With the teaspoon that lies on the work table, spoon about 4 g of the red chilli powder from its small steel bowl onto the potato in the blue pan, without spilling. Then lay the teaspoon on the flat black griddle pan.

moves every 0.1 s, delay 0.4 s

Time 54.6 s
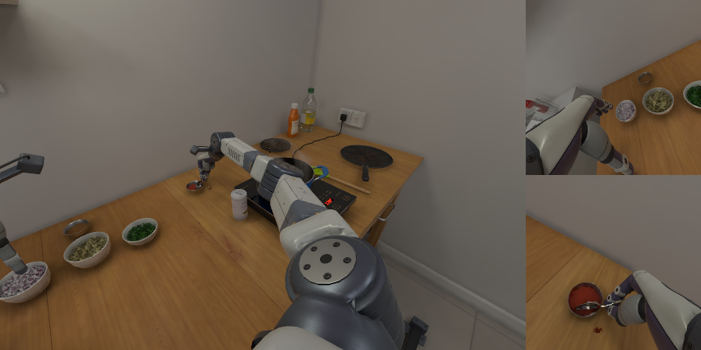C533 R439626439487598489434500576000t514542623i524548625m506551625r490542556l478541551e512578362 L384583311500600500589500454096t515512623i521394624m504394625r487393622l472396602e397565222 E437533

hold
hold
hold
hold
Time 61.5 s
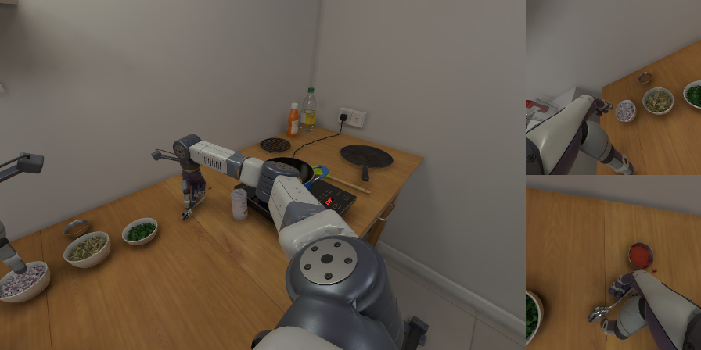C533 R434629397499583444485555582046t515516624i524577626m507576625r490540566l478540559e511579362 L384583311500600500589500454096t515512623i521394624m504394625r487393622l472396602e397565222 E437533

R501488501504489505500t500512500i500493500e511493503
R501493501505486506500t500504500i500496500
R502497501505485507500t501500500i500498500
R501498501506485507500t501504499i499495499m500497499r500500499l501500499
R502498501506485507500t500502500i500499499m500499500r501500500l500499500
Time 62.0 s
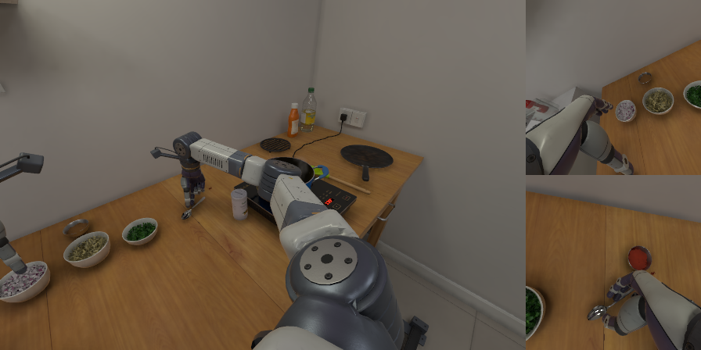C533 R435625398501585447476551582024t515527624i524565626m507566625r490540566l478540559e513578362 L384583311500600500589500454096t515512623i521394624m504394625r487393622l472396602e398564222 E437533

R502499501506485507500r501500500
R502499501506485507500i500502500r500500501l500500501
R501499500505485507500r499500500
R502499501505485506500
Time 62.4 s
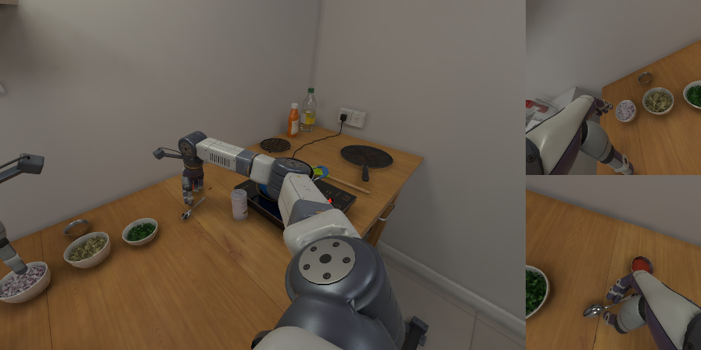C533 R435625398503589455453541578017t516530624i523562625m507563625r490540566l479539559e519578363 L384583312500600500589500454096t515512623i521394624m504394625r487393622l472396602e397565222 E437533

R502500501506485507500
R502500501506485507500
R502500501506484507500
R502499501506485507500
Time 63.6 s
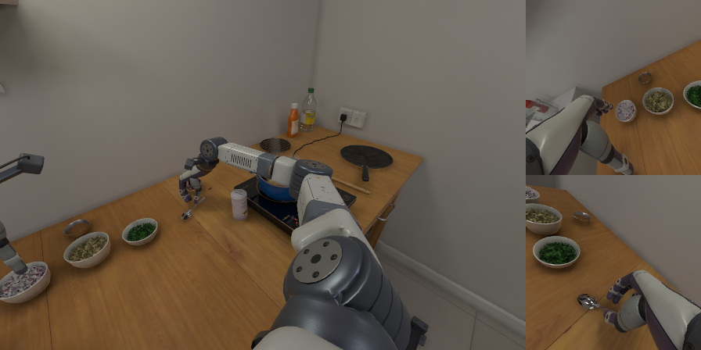C533 R437624400498598481406505534019t515530625i523564625m507563625r490540566l479539560e532579362 L384583311500600500589500454096t515512623i521394624m504394625r487393622l472396602e397565222 E437533

R499500500500500500500
R499501500
R499507498
R498514496500501500500
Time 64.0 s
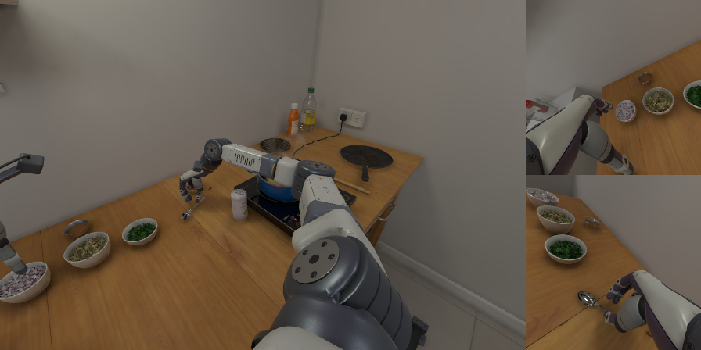C533 R438624401496598483404500527019t515530625i523564625m507563625r490540566l479539560e533579362 L384583311500600500589500454096t515512623i521394624m504394625r487393622l472396602e397565222 E437533

R498516497
R499514499
R500512500
R500510500
R500506500
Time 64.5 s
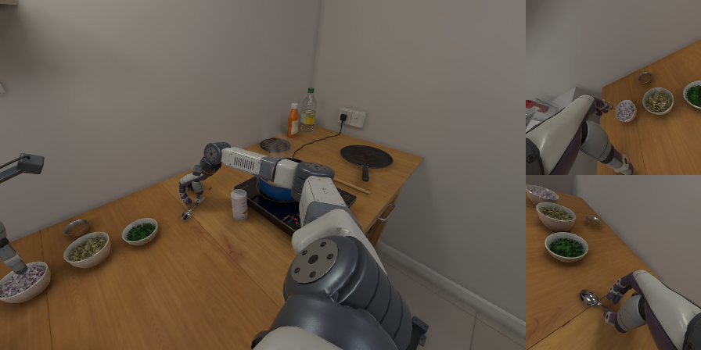C533 R437629400495598483404500527019t515530625i523564625m507563625r490540566l479539560e533580362 L384583312500600500589500454096t515512623i521394624m504394625r487393622l472396602e397565222 E437533

hold
Rm500501501
hold
Rm499502501
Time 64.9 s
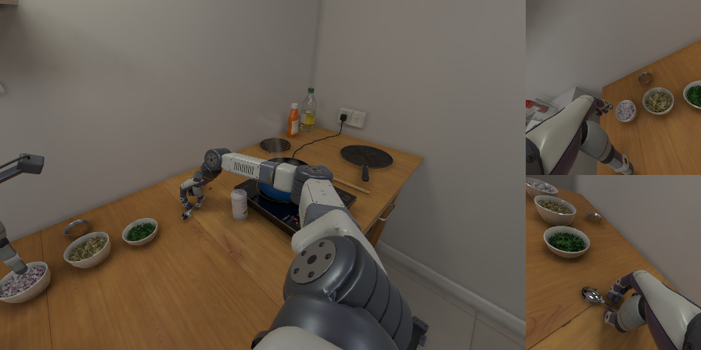C533 R437632400495598483404500528018t515530625i523564625m507563625r490540566l479539560e533582361 L384583311500600500589500454096t515512623i521394624m504394625r487393622l472396602e397565222 E437533

R500500500500503500500e503495501
R500498501500506500500
R500498502m500503501
R500500502m500501500
Rm501499500
R499501500
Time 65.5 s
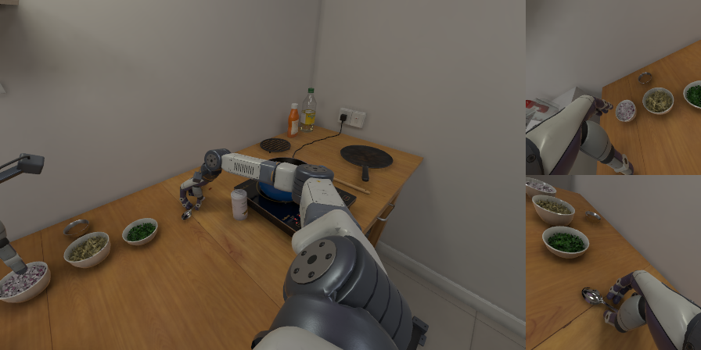C533 R437632400494599484405500532019t515530625i523564625m506564625r490540566l479539560e534580362 L384583312500600500589500454096t515512623i521394624m504394625r487393622l472396602e397565222 E437533

hold
Rt500506500i500496500m500495500
Rm500495500
Ri500496500m500495500
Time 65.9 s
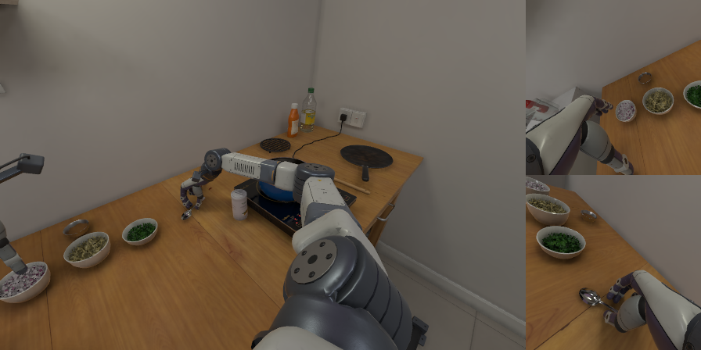C533 R437632400494598484405500533019t515530625i523564625m506564625r490540566l479539560e534580362 L384583311500600500589500454096t515512623i521394624m504394625r487393622l472396602e397565222 E437533

Rt500505500i500495500m500495500
Rt500505500m500495500
Rt500505500i500495500m500495500
Rt500501500i500495500m500499500
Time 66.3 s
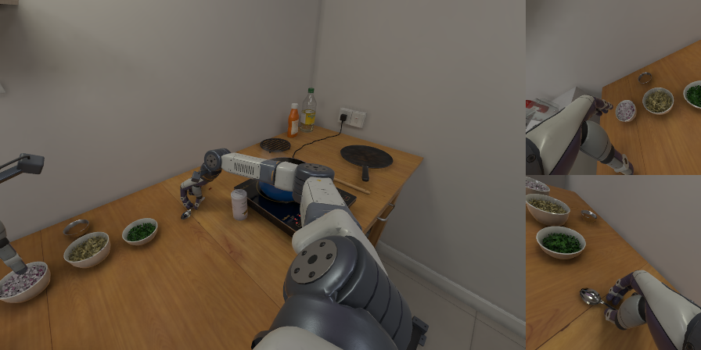C533 R436632400494598484405500533009t515535625i523560625m507559625r490540566l479539560e534580362 L384583311500600500589500454096t515512623i521394624m504394625r487393622l472396602e397565222 E437533

Rt500504499i500499500m499498499
Rt501509497i499498499m499496498r500500499l500500499
Rt501512496i499498498r500500497l501500497
Ri499497498m500496498
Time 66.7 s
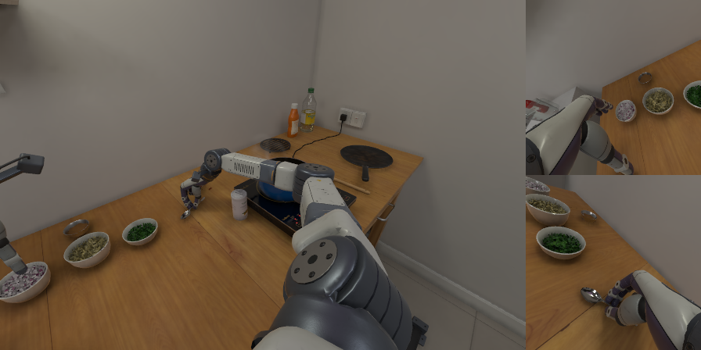C533 R436632400494598484405500533004t515537625i524556626m507556626r490540566l479539560e534580362 L384583311500600500589500454096t515512623i521394624m504394625r487393622l472396602e397565222 E437533

Ri499496498m500495498r500500497
Rt500509497r500500497l501500498
Rl501500498
Rr500500497l500500498
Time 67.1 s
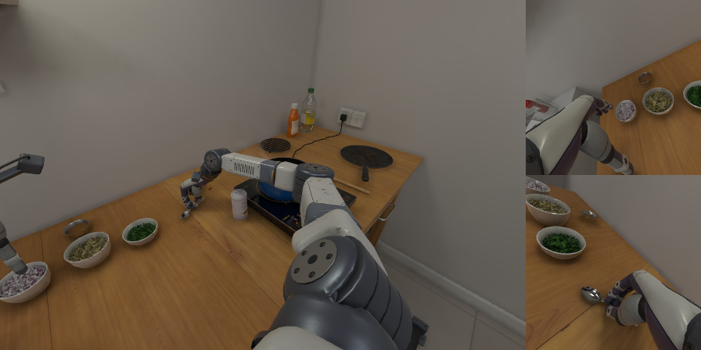C533 R436632400494598484405500533002t515539625i524557625m506556626r490540564l479539558e534580362 L384583311500600500589500454096t515512623i521394624m504394625r487393622l472396602e397565222 E437533

R500497500r500500497l500500498
R500492500
R501482503501502499500r500501498l500501498
R502472506502503498500
R504467513504506497500
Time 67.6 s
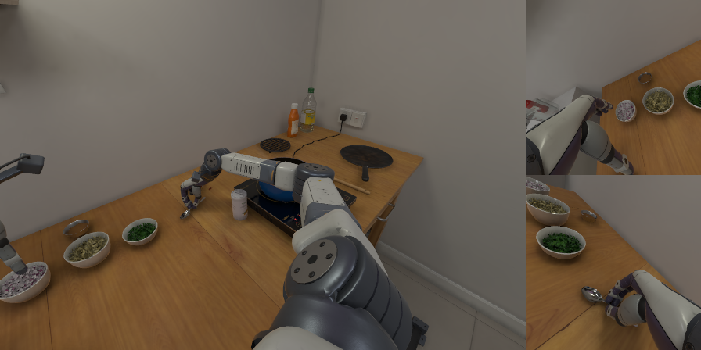C533 R437632400494598484405500533002t515539625i523556625m506555626r490540561l479539555e534580362 L384583311500600500589500454096t515512623i521394624m504394625r487393622l472396602e397565222 E437533

R507468521507510495500r500501499l500501499
R508474525510512494500
R508482526511513493500
R507489526510513493500r500501499
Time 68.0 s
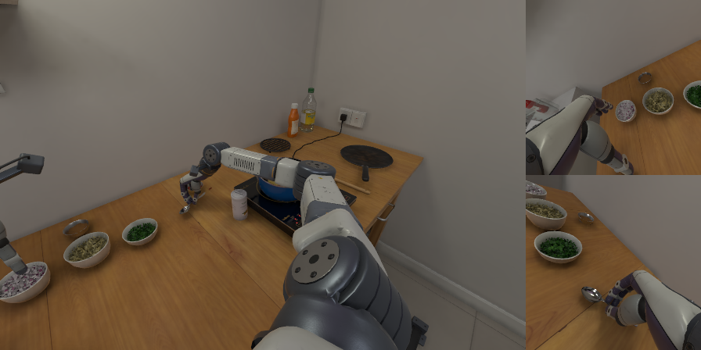C533 R437624402496599486407501536002t515539625i523556625m506556626r490541558l478540553e534577362 L384583311500600500589500454096t515512623i521394624m504394625r487393622l472396602e397565222 E437533

R507492526510513493500
R507494526510513493500
R506494526511514493500
R505494525511514493500
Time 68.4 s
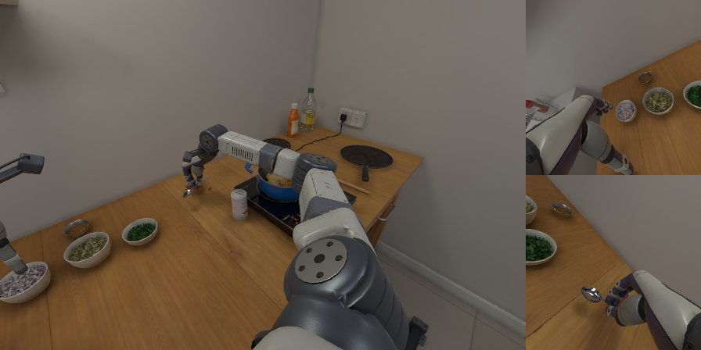C533 R441614413503600500415503552002t515539625i523556625m506556626r490541557l478541552e532574363 L384583311500600500589500454096t515512623i521394624m504394625r487393622l472396602e397565222 E437533

R505495524511513493500
R504497524511513493500
R503499524510513493500
R503503520509512494500
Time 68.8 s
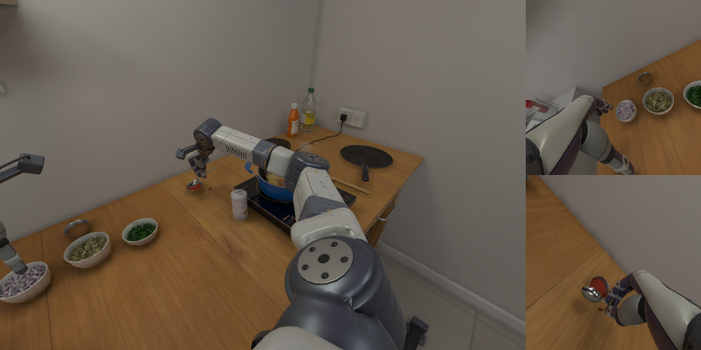C533 R444611425514598512427502568002t515539625i523556625m506556626r490542557l478541552e526574364 L384583311500600500589500454096t515512623i521394624m504394625r487393622l472396602e397565222 E437533

R502505516508509495500
R501505510505506497500
hold
R500500501
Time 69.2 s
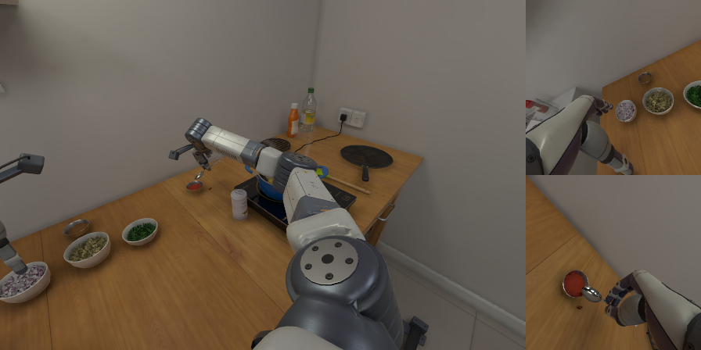C533 R446610435527594522441498581002t515539625i523556625m506556626r490542557l478541552e518574364 L384583312500600500589500454096t515512623i521394624m504394625r487393622l472396602e397565222 E437533

R500500500501500499500
hold
hold
R496501497504499494500
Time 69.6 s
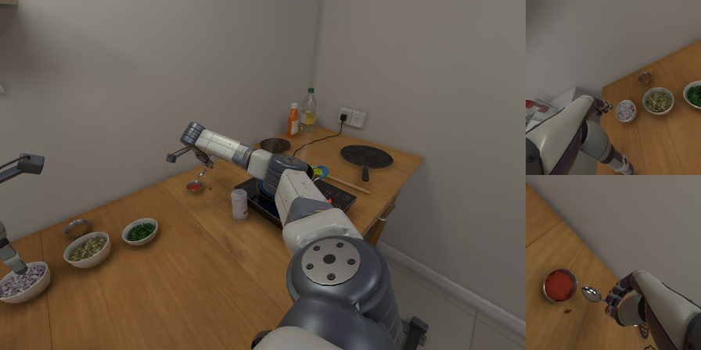C533 R447611439532591525447495585002t515539625i523556625m506556626r490542557l478541552e515575363 L384583311500600500589500454096t515512623i521394624m504394625r487393622l472396602e397565222 E437533

R491501494508498488500
R488502492509497484500
R488504492509498484500e481500497
R489508493509498486500
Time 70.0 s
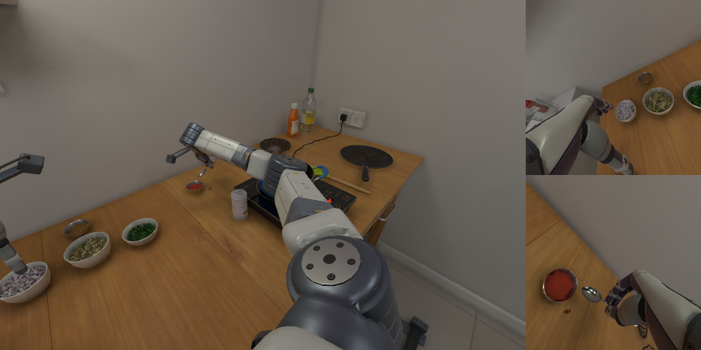C533 R447611439533590527447494585002t515539625i523556625m506556626r490542557l478541552e514575363 L384583311500600500589500454096t515512623i521394624m504394625r487393622l472396602e397565222 E437533

R491512494508498489500
R494516496504499493500
R497516498
R498513499499500501500
